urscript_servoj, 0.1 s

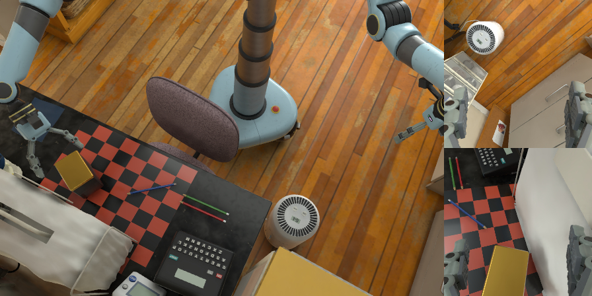R joints -14 78 54 143 -55 77, 414 -718 242, 71 29 -65, 53 -82 21, 104. L joints 54 0 63 0 -115 0, 615 241 267, 0 0 -100, 0 100 0, 104. Torso joints 520. Camera 851 -388 1153, -36 10 -93, 28 96 0
servoj([-0.2476, 1.3587, 0.9349, 2.5019, -0.9655, 1.3503]) # right
rq_move(0) # right
servoj([0.9343, 0.0009, 1.0921, 0.0009, -2.0106, -0.0008]) # left
rq_move(0) # left
set_torso([0.520])

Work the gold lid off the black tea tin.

servoj([-0.2695, 1.3390, 0.9056, 2.5588, -0.9454, 1.3669]) # right
